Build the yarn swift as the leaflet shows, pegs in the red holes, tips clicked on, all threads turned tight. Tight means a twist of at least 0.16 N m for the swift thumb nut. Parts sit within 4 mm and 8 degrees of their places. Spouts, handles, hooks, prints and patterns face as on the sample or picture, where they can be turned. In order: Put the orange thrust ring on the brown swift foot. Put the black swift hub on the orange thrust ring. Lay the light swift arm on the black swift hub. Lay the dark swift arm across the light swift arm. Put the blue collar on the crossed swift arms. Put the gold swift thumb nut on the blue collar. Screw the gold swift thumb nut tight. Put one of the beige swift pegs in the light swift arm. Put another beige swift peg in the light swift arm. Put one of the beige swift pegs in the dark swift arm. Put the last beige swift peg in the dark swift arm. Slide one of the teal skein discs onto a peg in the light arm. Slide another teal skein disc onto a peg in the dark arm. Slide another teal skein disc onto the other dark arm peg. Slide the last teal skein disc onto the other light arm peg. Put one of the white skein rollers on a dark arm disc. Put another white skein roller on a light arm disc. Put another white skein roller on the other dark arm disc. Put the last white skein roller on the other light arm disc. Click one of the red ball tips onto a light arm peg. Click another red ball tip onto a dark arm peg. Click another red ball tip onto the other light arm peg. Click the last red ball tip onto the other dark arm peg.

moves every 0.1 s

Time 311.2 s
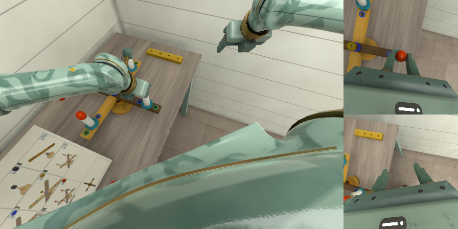C562 R550586358498586550600500504068e618539302 L473612333518587546593500463028e399552274

L500508499
L500508499
L502508499501500502500
L503507498502500504500
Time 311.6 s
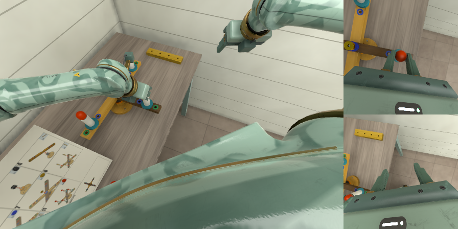C562 R550586358498586550600500504068e618539302 L473616333517587546593501463028e400554274

L504506498502500505500
L503505498502499504500
L502503499501500503500
hold
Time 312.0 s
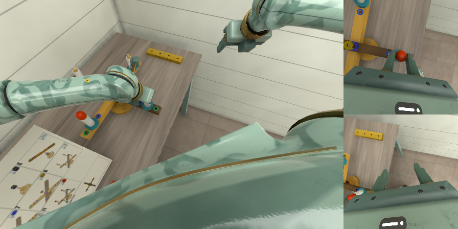C562 R550586358498586550600500504068e618539302 L474618332512586549593508463028e403555275

L500500500500500500500
hold
hold
L499503499
L499506499
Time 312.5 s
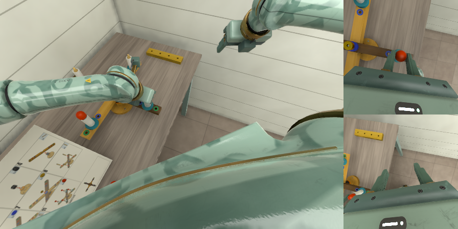C562 R550586358498586550600500504068e618539302 L474619332512586549593508463028e403556275

L499508500
L499510500
L498511500
L498513500
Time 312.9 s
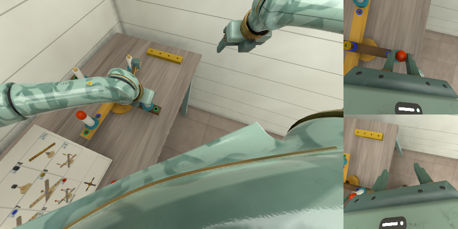C562 R550586358498586550600500504068e618539303 L474620332513586550593508463028e403557275

L498513500
hold
hold
L498504499
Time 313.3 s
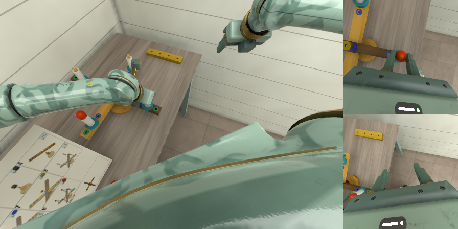C562 R550586358498586550600500504068e618539303 L474620333513585550593508463028e403557275

L498497499
L498494501497500499500
L497492502498500497500
L496492501498500496500
